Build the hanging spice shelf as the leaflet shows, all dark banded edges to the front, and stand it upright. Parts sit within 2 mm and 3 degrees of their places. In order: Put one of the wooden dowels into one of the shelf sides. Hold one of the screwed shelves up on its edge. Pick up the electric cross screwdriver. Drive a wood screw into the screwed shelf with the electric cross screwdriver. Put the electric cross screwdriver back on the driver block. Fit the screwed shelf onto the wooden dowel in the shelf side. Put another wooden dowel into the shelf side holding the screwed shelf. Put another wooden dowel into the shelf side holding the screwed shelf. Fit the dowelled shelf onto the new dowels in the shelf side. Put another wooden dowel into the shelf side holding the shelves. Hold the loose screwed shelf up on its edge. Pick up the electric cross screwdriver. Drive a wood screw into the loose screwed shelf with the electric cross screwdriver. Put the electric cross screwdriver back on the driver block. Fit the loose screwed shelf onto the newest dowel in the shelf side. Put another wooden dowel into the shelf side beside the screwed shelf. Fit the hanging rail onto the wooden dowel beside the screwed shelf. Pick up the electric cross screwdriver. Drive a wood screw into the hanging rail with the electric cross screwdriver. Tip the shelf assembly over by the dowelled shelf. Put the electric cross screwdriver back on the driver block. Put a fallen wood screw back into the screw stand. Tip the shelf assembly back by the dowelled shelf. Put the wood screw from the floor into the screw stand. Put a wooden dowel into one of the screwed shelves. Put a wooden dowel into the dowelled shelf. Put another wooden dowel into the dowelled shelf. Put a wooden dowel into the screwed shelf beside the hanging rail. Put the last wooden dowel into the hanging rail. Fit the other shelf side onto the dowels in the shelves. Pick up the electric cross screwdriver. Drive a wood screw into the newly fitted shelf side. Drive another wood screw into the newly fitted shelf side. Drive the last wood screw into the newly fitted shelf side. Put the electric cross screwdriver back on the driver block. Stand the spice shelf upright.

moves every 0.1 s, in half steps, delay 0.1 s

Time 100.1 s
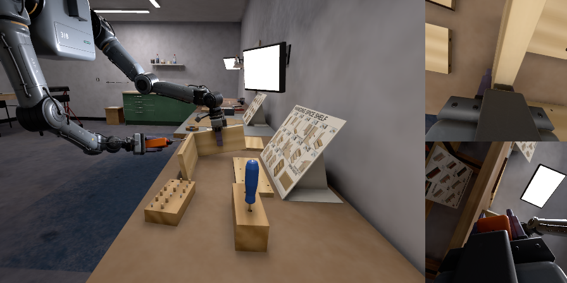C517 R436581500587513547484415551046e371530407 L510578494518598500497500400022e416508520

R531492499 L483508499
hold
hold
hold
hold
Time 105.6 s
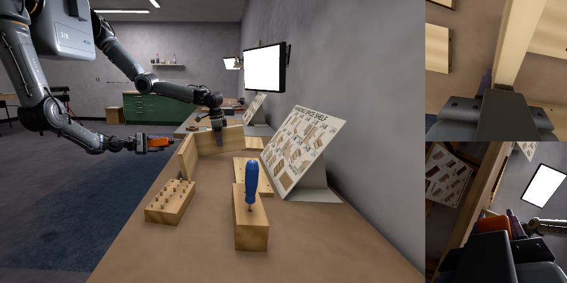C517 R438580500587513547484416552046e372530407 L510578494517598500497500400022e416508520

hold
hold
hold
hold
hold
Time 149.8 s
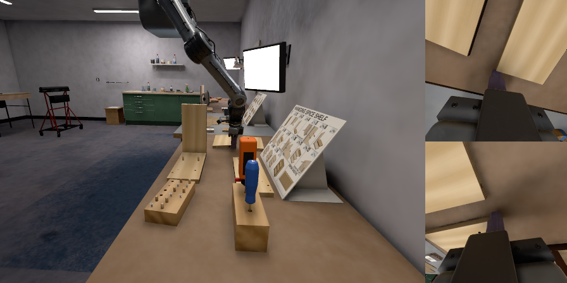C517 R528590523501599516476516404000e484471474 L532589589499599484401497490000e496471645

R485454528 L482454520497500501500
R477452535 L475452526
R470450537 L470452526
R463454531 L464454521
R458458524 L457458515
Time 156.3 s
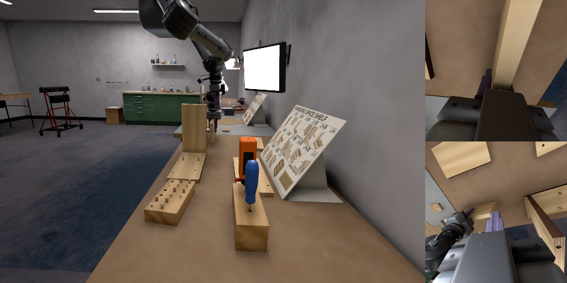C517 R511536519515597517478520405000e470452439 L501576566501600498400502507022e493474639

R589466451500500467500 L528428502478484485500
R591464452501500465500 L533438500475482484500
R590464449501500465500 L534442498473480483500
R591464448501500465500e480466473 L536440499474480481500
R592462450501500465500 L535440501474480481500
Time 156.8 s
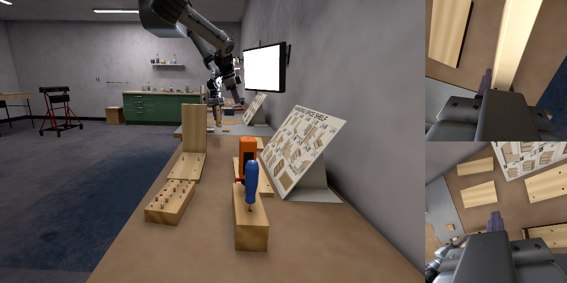C517 R536526505544588517486526404000e463443430 L509558566518596478402515488022e492468659

R592462450501500465500 L533442500473482483500e493468557
R589464451501500465500 L534440503473482483500e494468550
R582464452500500467500 L537440502474480481500
R549478470501500478500 L535440501475480482500
R516494490 L532440502475480484500
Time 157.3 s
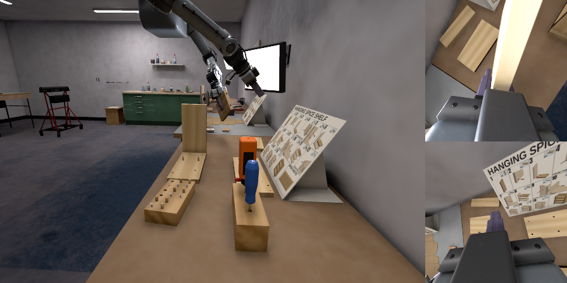C517 R559516492569571517494529404000e461439427 L519541566539583460410526465022e489461672

R502500501 L534438503473480483500
L536438504474480481500
L536438504474480481500
L536438504474480481500
L536436504474480481500e488504503
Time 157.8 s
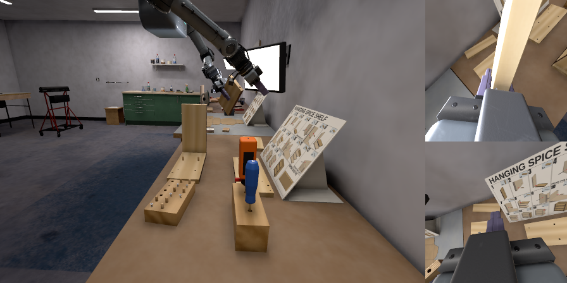C517 R560516492570569518495530405000e460440427 L528524567559564451423528443022e484460678

L535436505474480481500e489506499
L534436507474480481500e488510497
L532436506475480484500
L532436506475480484500
L535436505474480481500
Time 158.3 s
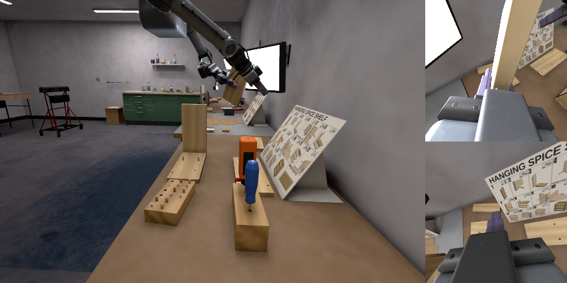C517 R560516492570569518495530405000e460440427 L537507569577540451440522423022e481462677

L532438506474480481500
L533438509474480481500
L532436508473480483500
L533436509475480484500e503520470
L532438508475480482500e506520468
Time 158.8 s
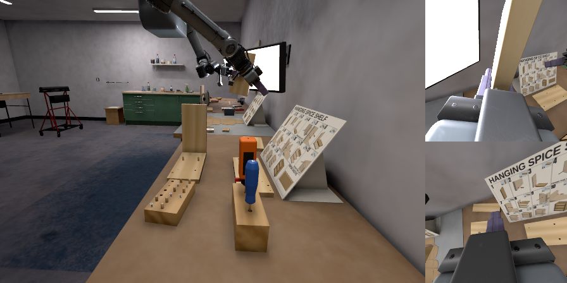C517 R560516492570569518495530405000e460440427 L546490571591514460459509409022e479468670

L529440509475482482500e496524467
L517464506485488491500e490518480
L505488503
hold
hold
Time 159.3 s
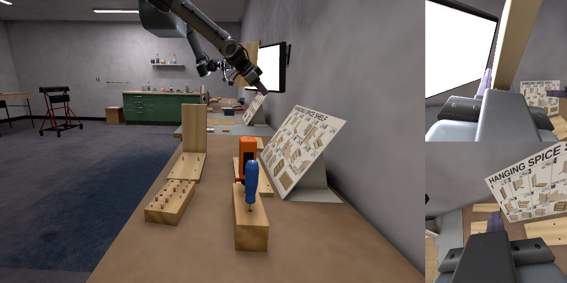C517 R560516492570569518495530405000e460440427 L551480572595500469469500405022e478472666

Le487506500
Le462516500
Le444522496
Le439522493
L500498500e439522489
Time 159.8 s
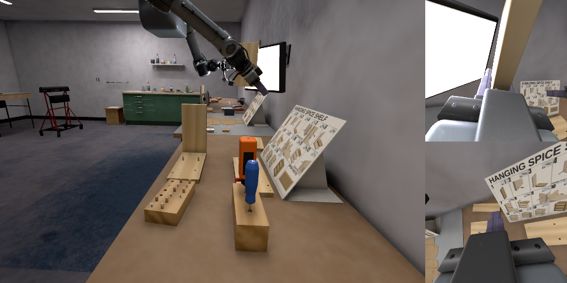C517 R560516492570569518495530405000e460439427 L551480572595501469469500405022e467476665

Le438522486
Le438520482
Le437518479
Le437516475
Le454510481
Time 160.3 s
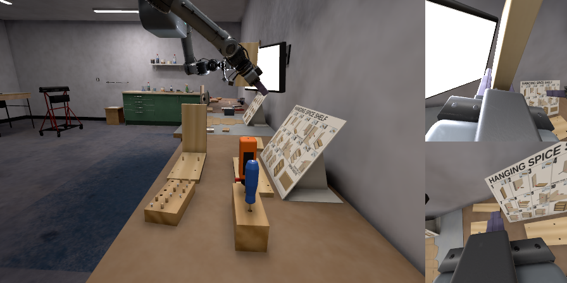C517 R560516492570569518495530405000e460440427 L552480572595501469469500405022e450481659

hold
hold
hold
hold
B499499500
B497495501
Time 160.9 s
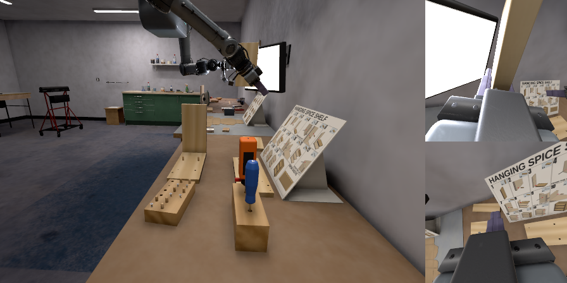C517 R559516492570569518495530405000e460439427 L551480572595500469469500405022e448482658

B494489503
B490482505
B487476507
B484470509
B481465511
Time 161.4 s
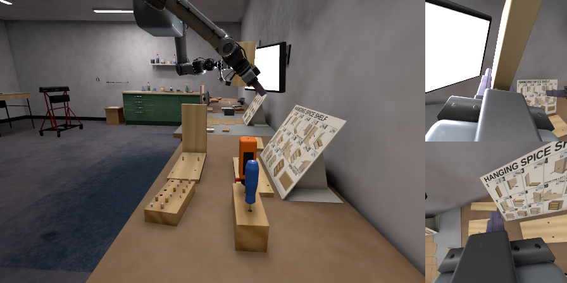C517 R555516485569569519497530405000e457440417 L545480564596501471471500404022e439482648

B478460512
B475455513
B473451515
B471447516
B469444517
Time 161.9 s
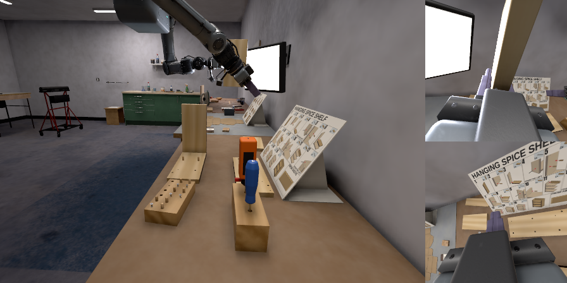C517 R543516466568569523502530405000e449440394 L529480545597501476476500403022e420482624

B468441517
B467440518
B466439518
B466438518
B466438518
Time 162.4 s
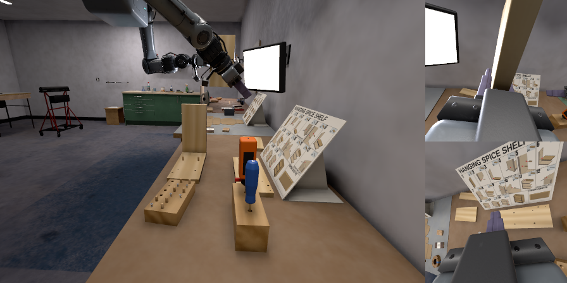C517 R530516441566570528509530405000e441440363 L510480519599501483483500401022e395482590

B467439518
B468440518
B469442518
B470446516
B472449515
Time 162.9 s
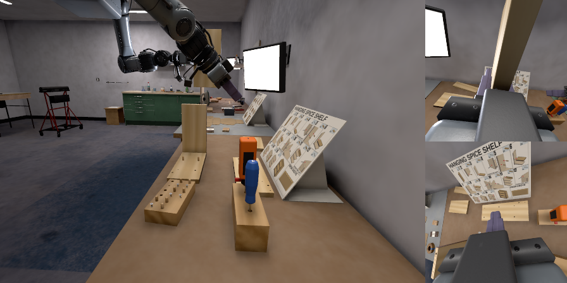C517 R519516416564570532515530406000e435439332 L494480493599501490490500401022e375482555

B474453514
B476457513
B479462511
B482468510
B485474508
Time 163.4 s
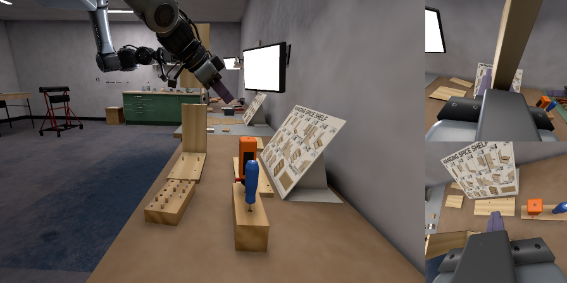C517 R512516398563569535520530407000e433439310 L483480473600501495495500400022e361482531

B489479506
B492485504
B495492503
hold
hold
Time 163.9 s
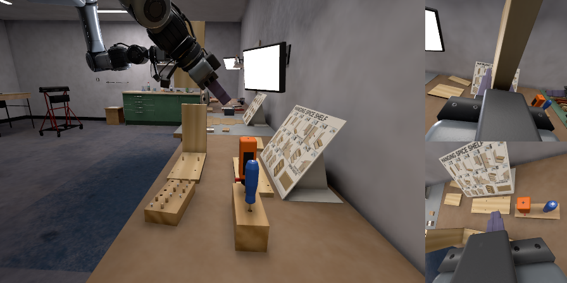C517 R510516393562569536521530407000e432439304 L480480468600501496496500400022e357482523

hold
hold
hold
R500508500e500508500 L500506500e500508500
R500524500e500524500 L500522500e500524500
R500538500e500538500 L500538500e500538500
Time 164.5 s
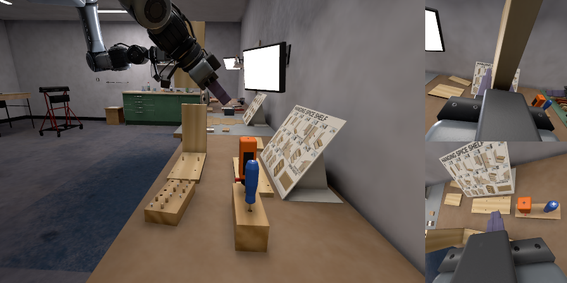C517 R510517393562569536521530407000e432442304 L480481468600500496496500400022e357484523

R500544500e500542500 L500542500e500542500
R500540500e500540500 L500540500e500540500
R500528500e500532500 L500528500e500534500
R500514500 L500512500e500518500
hold
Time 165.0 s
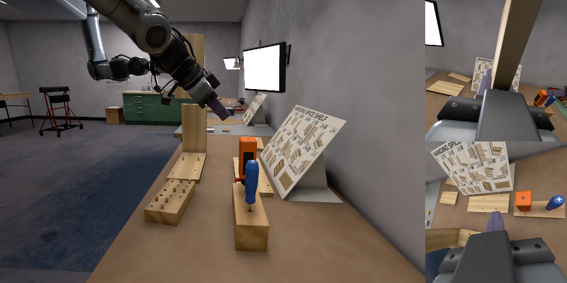C517 R510527393562570536521530407000e432451304 L480491468600501496496500400022e357493523

hold
hold
R500500500
R496502505 L502506501
R469516529493504506500 L502542501
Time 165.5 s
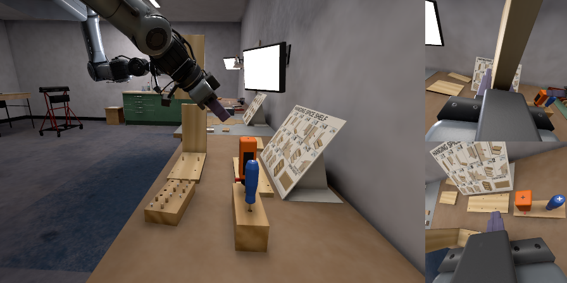C517 R510527393562569536521530407000e432451304 L480492468600501496496500400022e357493523

R441532556486508511500 L501580503
R428538570484510515500 L500598504
R426538569484512515500 L500598504
R427536567484512515500e517562568 L501598503
R427538567484510515500 L500598504
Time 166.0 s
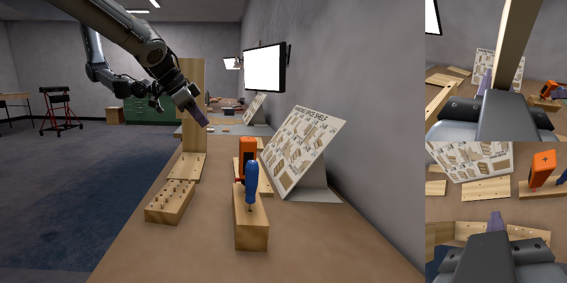C517 R491537411555581520509518402000e436466318 L481517469600500496496500400022e357495518

R428536568482510514500 L503596504
R425538566482512514500 L503596504e521510470
R427540565484512515500 L501594503500502500500
R434542560485510513500 L501588503
R447550546489506510500 L499578502
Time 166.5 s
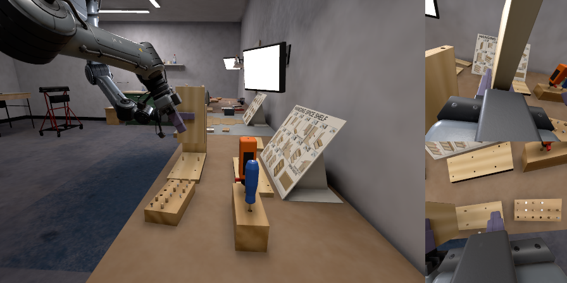C517 R471548428545589502498504400000e430486342 L481543469600499495495500400022e362498508

R466554530492504507500 L500566500
R485534513 L501540498
R496510505
hold
hold
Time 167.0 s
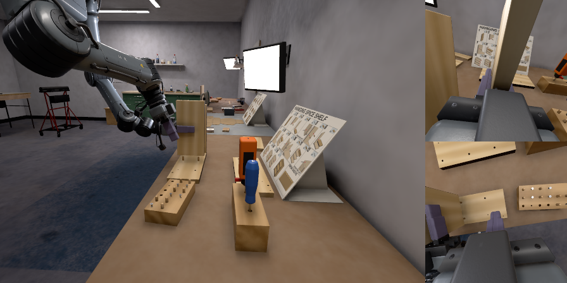C517 R467555433542591498496500400000e430488348 L481552469600500495495500400022e365499502

hold
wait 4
R501500503 L502498501
hold
hold
R500500500
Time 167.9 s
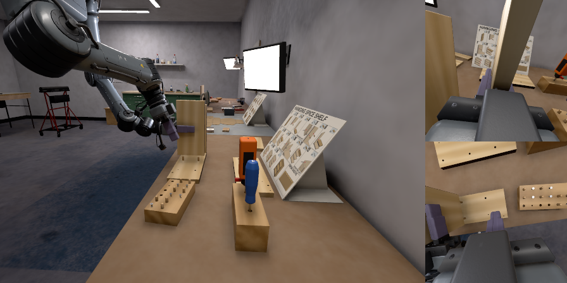C517 R467555433542591498496500400000e430488348 L481552470600500495495500400022e365499502

hold
L500500500
L500508500
L498514499502500501500
L498512499
L499508502
L500506500
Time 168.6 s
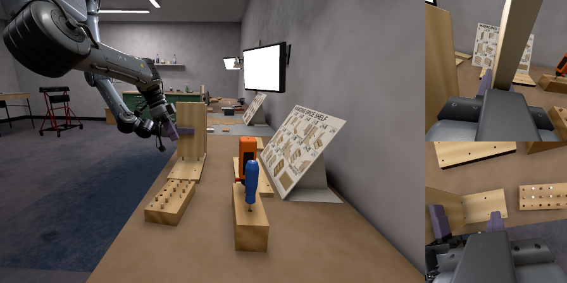C517 R467555433542591498496500400000e430488348 L481555470600500495495501400022e366499501

L500506500
L500508500
L500514500
L500516500
L499518502
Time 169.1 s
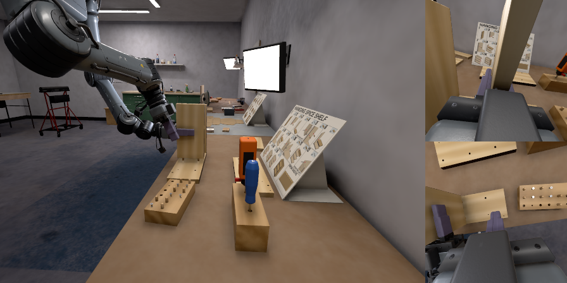C517 R467555433542591498496500400000e430488348 L481556469600500495495500400022e367499499

hold
hold
R510468531500486496500 L499516502
R520438565502472492500 L499518502
R526426576502466490500
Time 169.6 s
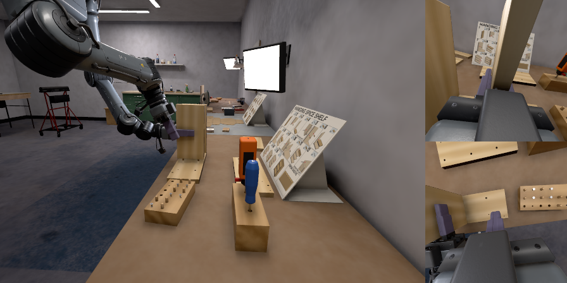C517 R468551438544590502503500400000e432488352 L481557469600500495495500400022e367500499

R523428573502466490500
R524426575502466490500e525494545
R522428575502466490500e524494549
R523428573502466490500e522494548
R522434572502468492500e522492548
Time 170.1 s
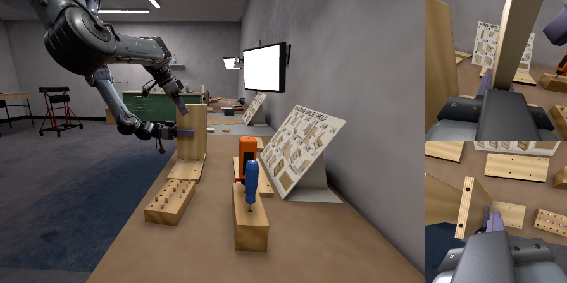C517 R475531459549585519535501406000e438486364 L481557469600500495495500400022e367500499

R518454561502472492500
R514476546503478495500
R509502524502488496500
R501518507
R501522498
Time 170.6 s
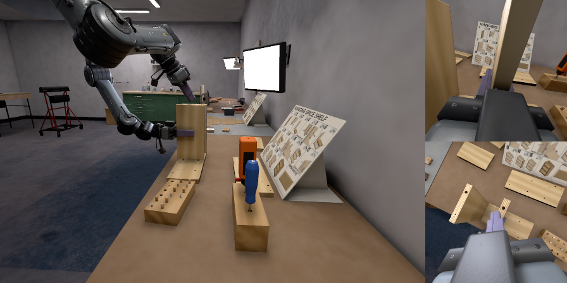C517 R478524471549582530553499415000e446481369 L481557469600500495495500400022e367500499

R501516498
R501516498
R499520497
R500524496
R500528496
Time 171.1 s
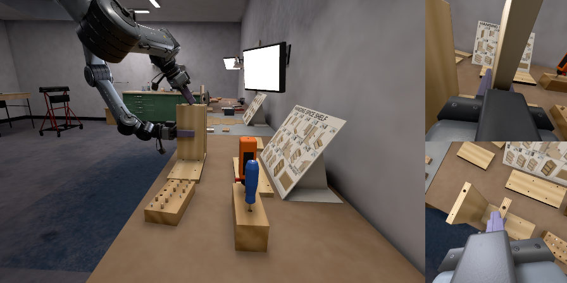C517 R479526472549581531553500415000e447480368 L481558470600500495495500400022e367500498

R500528496
hold
hold
R506528496 L503510499
R511528496 L504510500
R511526496 L504508500
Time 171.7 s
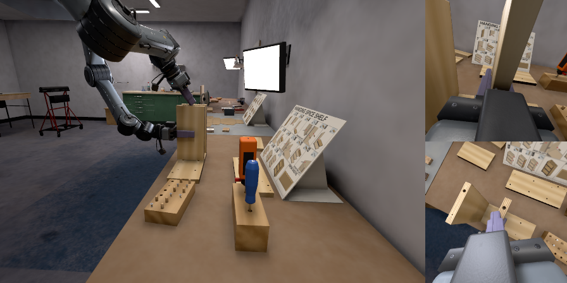C517 R479527472549581531553500415000e448479368 L481558470600501495495500400022e368500498

R506526496
R494526495 L497508501
R482526496 L491508500
R482526496
R488526497
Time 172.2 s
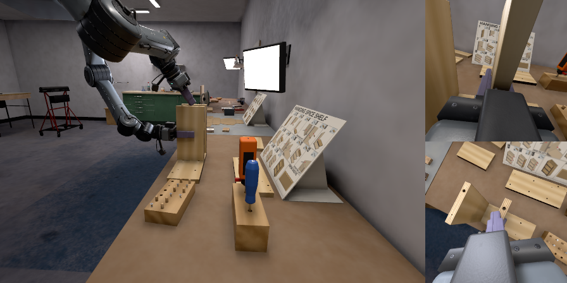C517 R478527472550581531552500415000e448479367 L481558469600500495495500400022e367500498

R500526496 L502508501
R511526494 L507508499
R511526494 L507508499
hold
R494526495 L497506501
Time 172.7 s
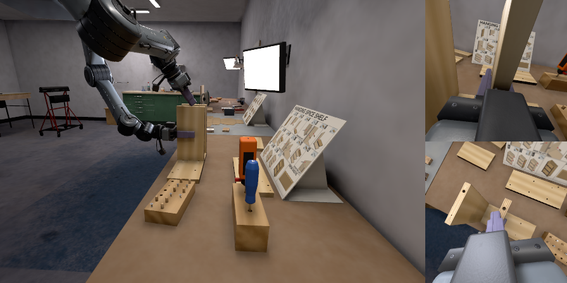C517 R479527472549581531553500415000e448479367 L481558470600501495495500400022e368500498

R482526496 L491506500
R482524496
R486524496
R500524496e505494503 L502506501
R511526496e507494503 L506508501
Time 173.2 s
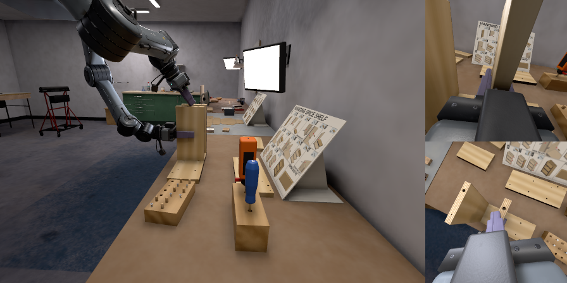C517 R478527472550581531553500415000e448479367 L481558469600500495495500400022e368500497

R511524494e504496502 L506506501
R505524494 L504506500
R494524495 L497506501
R482524496 L493506501
R482524496 L493506501
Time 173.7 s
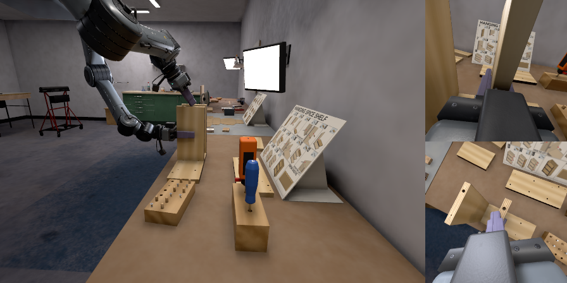C517 R479527472550581531553500415000e448479367 L481559469600500495495500400022e367500497

hold
R493524497 L497506501
R500524496 L502506501
R500524496
hold
